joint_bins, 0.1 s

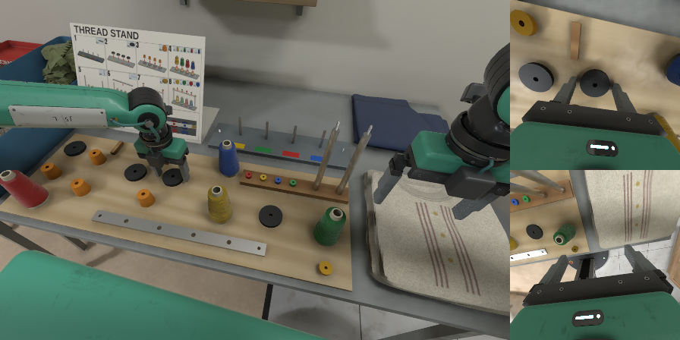R joints 119 50 -101 133 112 -85 79, 394 -165 215, 0 0 -100, 3 -100 0, 110. L joints 108 66 -123 121 -93 73 -124, 470 353 27, 0 0 -100, 4 -100 0, 70. Torso joints 548. Base. Head 15 50. Camera 129 38 537, 62 15 -77, 25 -97 1

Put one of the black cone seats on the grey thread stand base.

128 128 128 128 128 128 128 255 128 128 128 128 128 128 128 162 128 128 128 128 128 128
